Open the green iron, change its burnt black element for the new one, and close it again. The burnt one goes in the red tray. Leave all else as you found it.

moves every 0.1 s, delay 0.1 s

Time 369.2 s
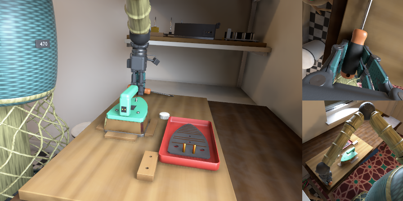C518 R489562471501600500487500401030e477445367

hold
hold
hold
R500498500
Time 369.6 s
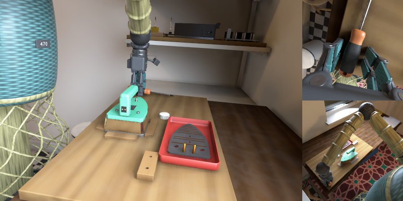C518 R489562471500600500487500401054e477446367

R500489500
R500477500e494488494
R501466496500503500500e490483489
R504463490500508500500e487479484
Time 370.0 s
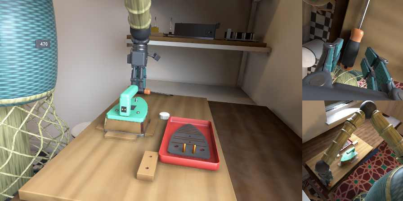C518 R489555471500600500487500401054e476443365

R509475477500516500500e486482477
R513490466500524500493e486488472
R516499460500528500500e485492470
R516502459500529500500e485493471
